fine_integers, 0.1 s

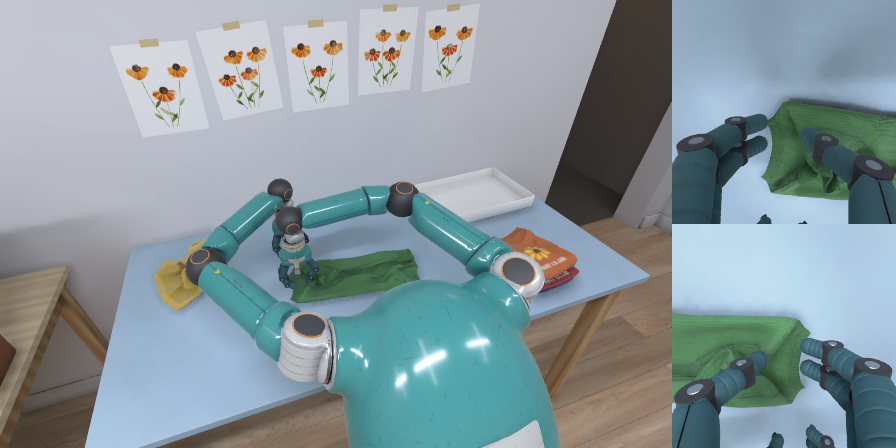R 430 193 85, 8 0 -100, 8 100 1, 30, tips 0 -24 146, 12 23 146, -12 23 147. L 566 190 82, 0 -1 -100, -7 -100 1, 30, tips 0 24 145, 12 -23 147, -12 -23 147. Base. Camera -316 264 843, 77 -20 -60, -30 -95 -6
43022,19321,8487,1276,30573,25,3004,0,-2416,14565,1151,2325,14644,-1152,2269,14672,56558,19009,8228,31319,-1061,44,2988,0,2392,14526,1151,-2307,14667,-1152,-2304,14667,0,0,0

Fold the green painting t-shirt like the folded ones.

43304,20785,8088,2078,30487,110,2973,0,-2428,14563,1152,2336,14638,-1151,2335,14667,56621,19098,7828,31287,-2293,225,2970,0,2367,14504,1152,-2318,14662,-1151,-2316,14661,-8,8,0
